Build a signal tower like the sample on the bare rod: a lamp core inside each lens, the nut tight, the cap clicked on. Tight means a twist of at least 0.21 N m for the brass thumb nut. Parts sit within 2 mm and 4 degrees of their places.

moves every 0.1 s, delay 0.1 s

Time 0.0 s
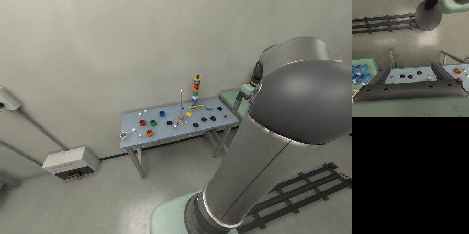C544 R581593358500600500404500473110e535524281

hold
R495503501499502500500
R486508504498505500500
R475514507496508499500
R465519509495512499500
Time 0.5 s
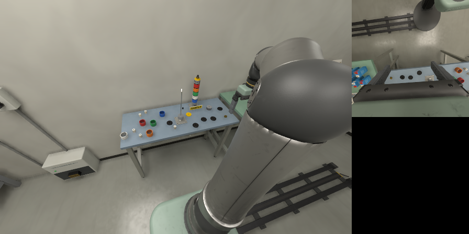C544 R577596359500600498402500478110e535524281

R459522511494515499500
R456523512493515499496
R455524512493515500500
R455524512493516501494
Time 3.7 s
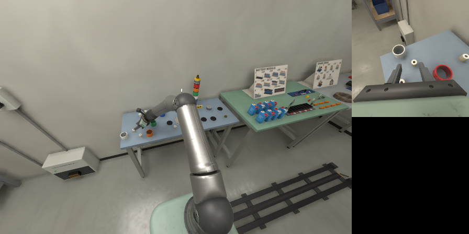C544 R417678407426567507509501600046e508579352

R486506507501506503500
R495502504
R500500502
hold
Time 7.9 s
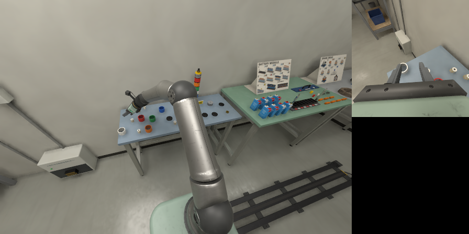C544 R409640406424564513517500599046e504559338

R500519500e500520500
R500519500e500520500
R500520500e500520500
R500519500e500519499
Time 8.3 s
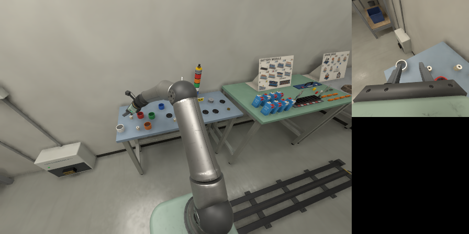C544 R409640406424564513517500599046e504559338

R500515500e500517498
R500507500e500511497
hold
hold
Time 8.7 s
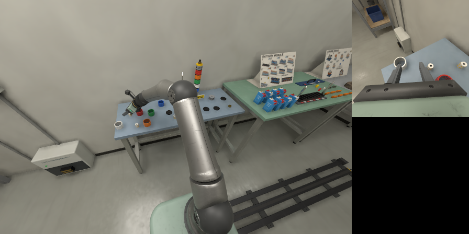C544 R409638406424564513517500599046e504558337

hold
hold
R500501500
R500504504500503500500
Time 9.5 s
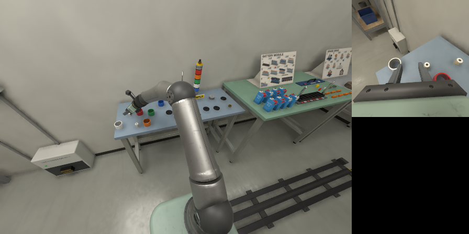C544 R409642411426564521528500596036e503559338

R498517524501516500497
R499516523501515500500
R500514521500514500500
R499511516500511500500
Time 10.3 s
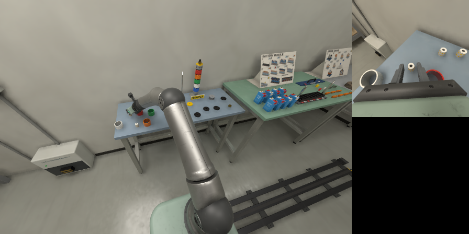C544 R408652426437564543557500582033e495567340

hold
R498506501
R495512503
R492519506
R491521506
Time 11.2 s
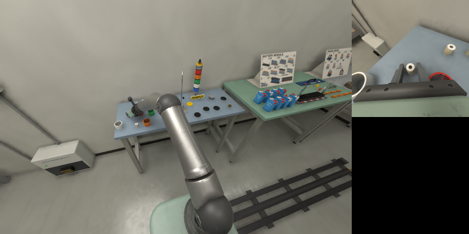C544 R404662428437564543557500582033e491576345

hold
R500500500500500500481
hold
hold
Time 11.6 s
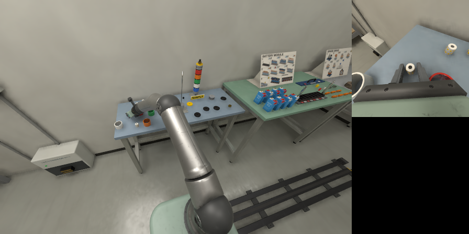C544 R404663429437564543557500582024e491577345

hold
R501498500500500500490
R504489499500500500490
R509480499500500500490
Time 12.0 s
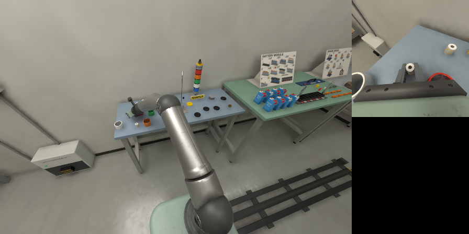C544 R404662428437564543557500582019e491577345

R517473498500501500500
R524470497
R528469495
R530472496
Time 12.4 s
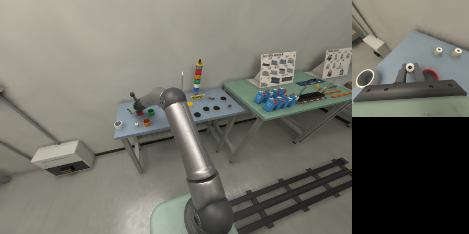C544 R412650427437564544557500582019e496567341

R531473496
R533472496500501500500
R534472495
R534473496
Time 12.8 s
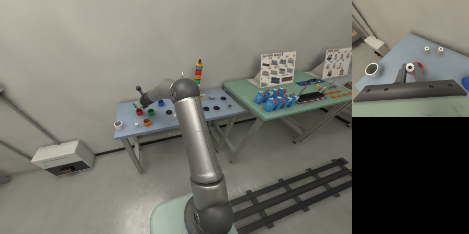C544 R427637425437564545558500581019e505555335

R534474496
R536474497500501499500
R537473497
R537473498
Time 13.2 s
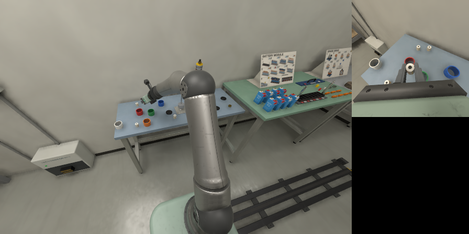C544 R444624423438564546559499581019e515544325

R538473499499501500500
R538473499
R539473499500501500500
R540472500
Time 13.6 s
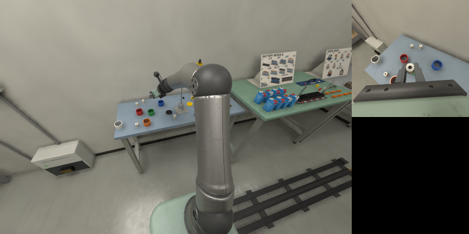C544 R459613423439564546560500580019e520539319

R540471502
R540472504500501500500
R542472505
R542471506500501500500
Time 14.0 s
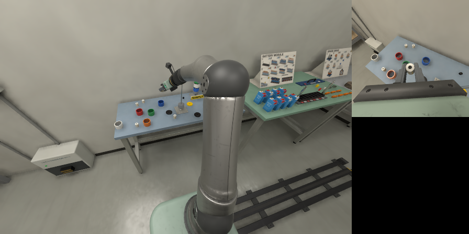C544 R477601424439564547561500579019e525534312

R543472509
R542472512500501500500
R543472515
R542472518500501500500
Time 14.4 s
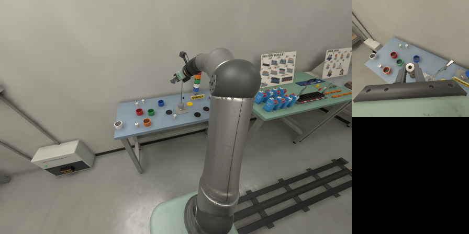C544 R496588428440564548562500578019e529534311

R541474521
R538475521500501500500
R530481517
R520487513
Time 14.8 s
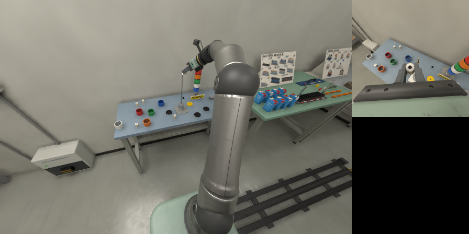C544 R513577436441565548563500577019e534538317

R510494507
hold
hold
R499500501500501500500
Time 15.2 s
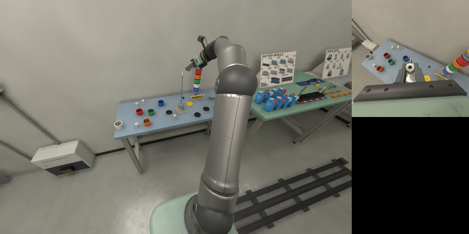C544 R517574439441564548563500577019e537541321

hold
R500500500
R499500500
R494500505
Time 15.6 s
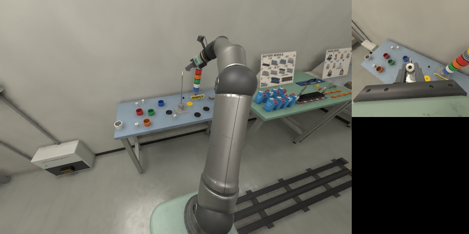C544 R517574439441564549564500577019e536540321

R487500511
R482502515
R482501515
R487504511
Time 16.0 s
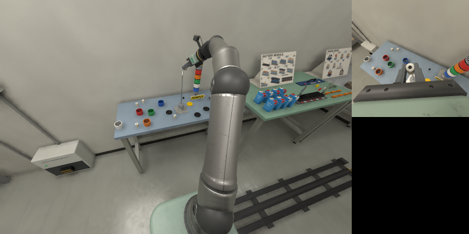C544 R511575444441565549564500577019e535543325

R492508507
R497510503
R499511501
R500516499
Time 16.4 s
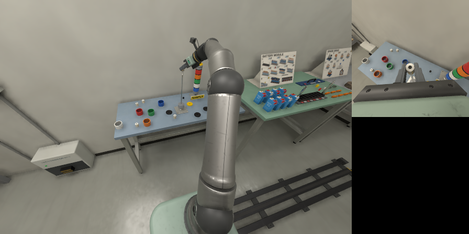C544 R508579446441564549564500577019e534545328

R500523500
R500534500
R500544500
R500548500
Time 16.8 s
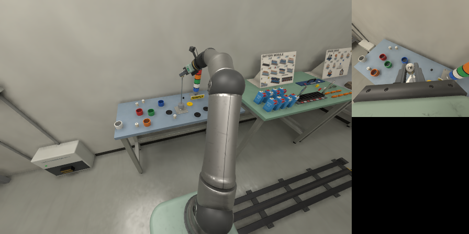C544 R508591446441564549564500577019e534545328

R500550500e509507507
R500550500
R500550500
R500550500
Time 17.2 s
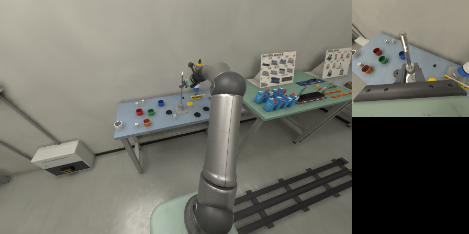C544 R508613446441564549564500577019e537548331

R500550500
R500549500
R500546500
R500539500
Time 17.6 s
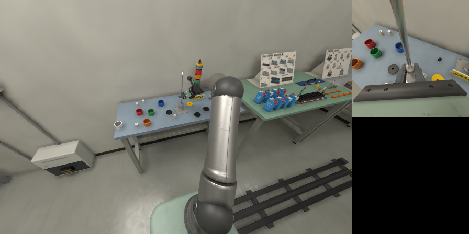C544 R508634446441565549564500577019e540555336

R500529500
R500517499
R500510500
R500504500
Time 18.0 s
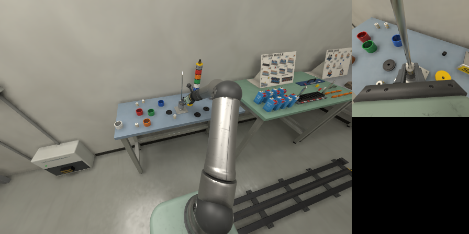C544 R508646446441565549564500577019e543560340

R500502500500500500527
hold
hold
hold
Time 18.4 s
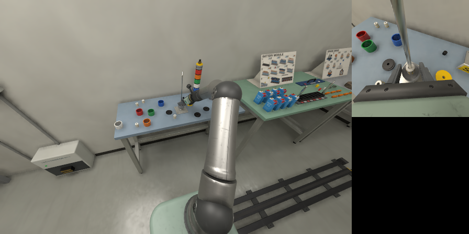C544 R508646446441565549564500577046e543561341

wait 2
R507497494
R513494487500500500506
R515491477500502500500
R511492470500503500511
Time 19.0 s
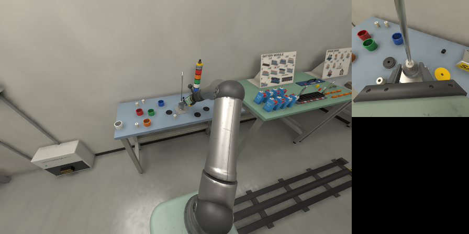C544 R511645444441565549564500577051e545558339

R500494469500504500500
R485498474499505500507
R469502483499506500500
R459505492500507500504
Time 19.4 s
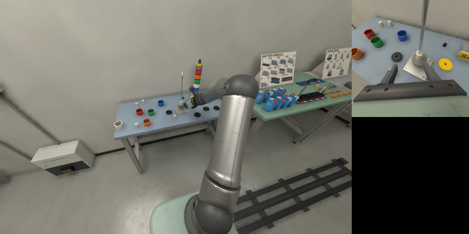C544 R510643431445565553569500573069e546549329

R454507504500506499500
R454508514499504500500
R457509523500503500500
R462508529
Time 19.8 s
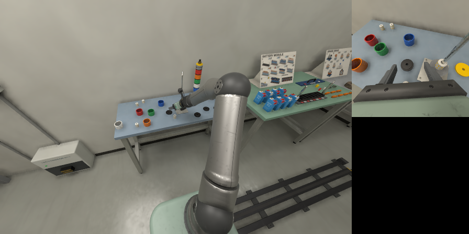C544 R491645432449565557575500566073e540550332

R465507534500501500500
R469507538
R473507538
R476507537
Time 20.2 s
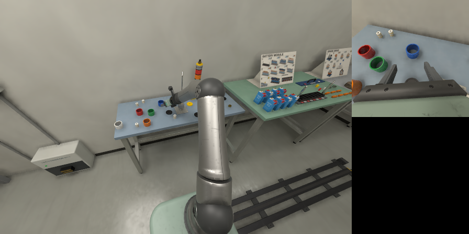C544 R476649447451565558576500565073e526559342

R482505529
R489503520501500501500
R496500510
R500501504501501500500
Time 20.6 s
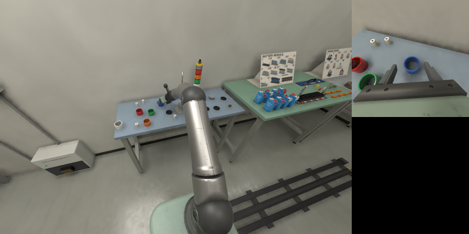C544 R467651459450565558576501565073e515570348

hold
R500500500
R500500500
R499505502
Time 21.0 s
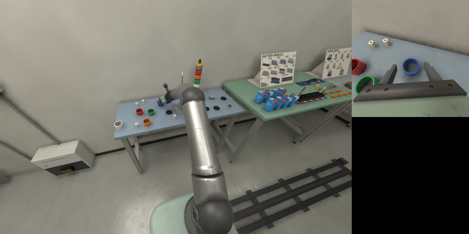C544 R467651460450564559576500565073e515570348

R497512505
R495518507
R494520508
R494518506
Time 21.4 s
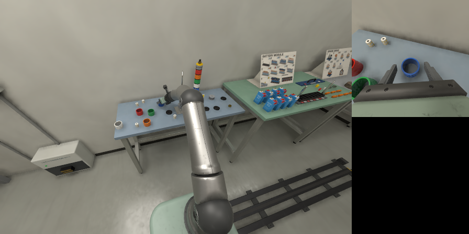C544 R466656462450564559576500565073e514575351

R495513505
R498506503
hold
hold
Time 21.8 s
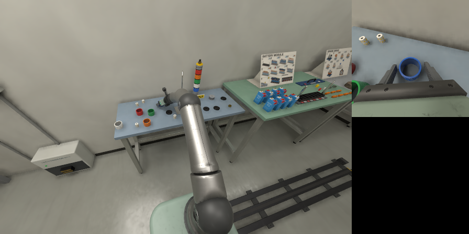C544 R464662464450564558576500565073e513580353

hold
R500500500500500500473
hold
hold
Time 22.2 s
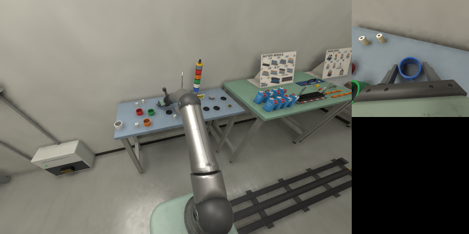C544 R464662464450564559576500565054e513580353

hold
R500498500500500500490
R500490499500500500490
R500479498500500500490
R502470496
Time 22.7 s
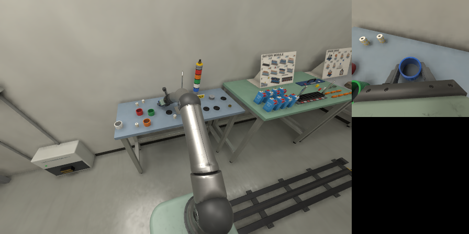C544 R464660464450564559576500565052e513579352

R504465494500501500500
R505462493
R505462491500501500500
R506463490500502500500
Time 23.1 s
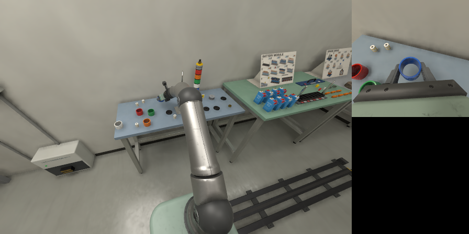C544 R466645462451564559577500564052e512569347

R508462489
R508463489500501500500
R509463489500502500500
R510462489500502500500
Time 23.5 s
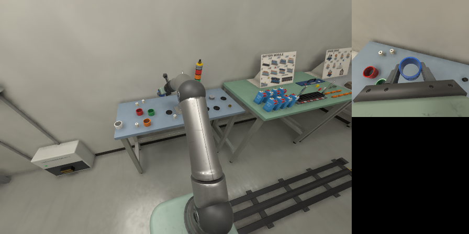C544 R469629457452564561578500562052e512558339

R511462489
R513462489500501500500
R513462489500502500500
R514461489501502500500
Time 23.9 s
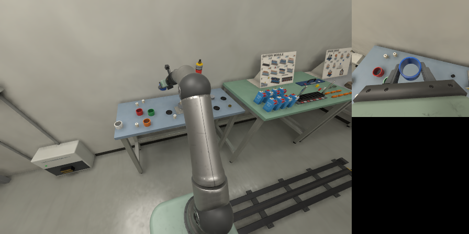C544 R474612452453563562580500560052e512548330

R515461490
R517460490500501501500
R519460491
R522460492
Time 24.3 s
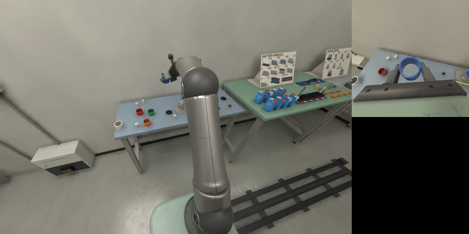C544 R480595447455562563581500558052e514541321

R524461493
R527463495
R531467498500498499500
R535477502500496499500
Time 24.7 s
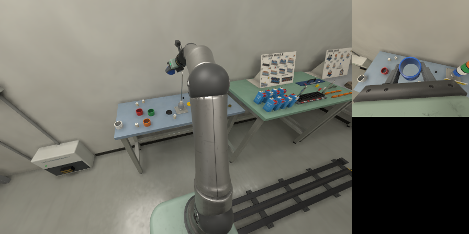C544 R493576444454562563581500558052e519537317

R536489506499495500500
R529500507499495500500
R520506506499496499500
R510505504
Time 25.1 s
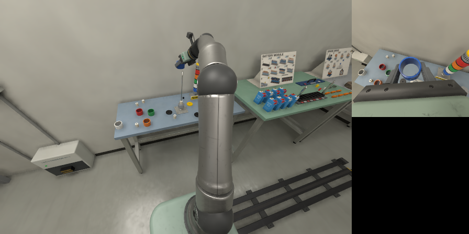C544 R506572446451564560577500563052e524540321

hold
hold
hold
R500507500
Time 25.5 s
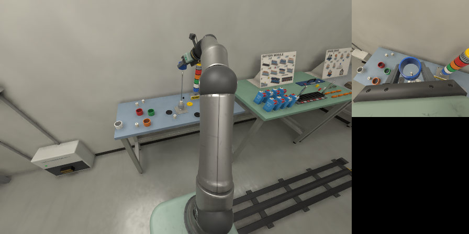C544 R508573447451564559576500565052e525541323

R500513500
R501514500
R501512500
R500518499
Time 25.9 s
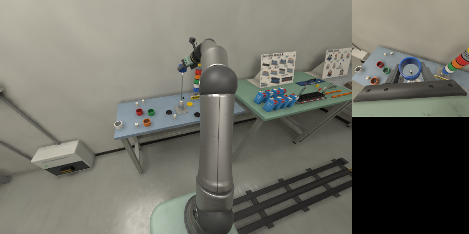C544 R509578447451564559577500564052e525541323

R499526500
R500536500
R500545500
R500549500
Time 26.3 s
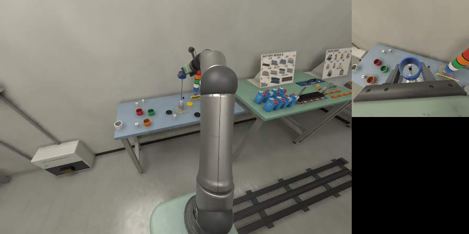C544 R508591447451564559576500564052e526541323

R500550500
R500550500
R500549500
R500549500
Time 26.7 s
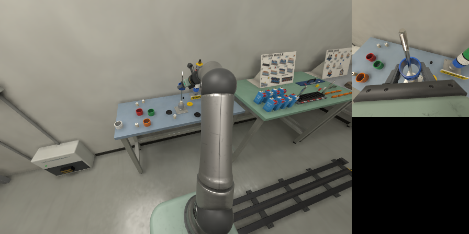C544 R508613447451564559576500565052e528544327

R500549500
R500549499
R500547499
R500538500
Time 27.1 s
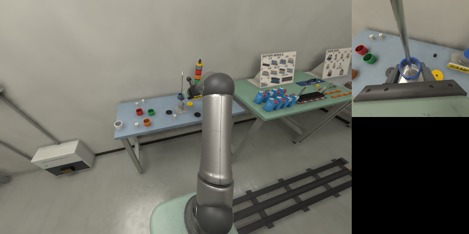C544 R508635447451564559576500564052e531550334

R500528500
R500517500
R500511500
R500505500
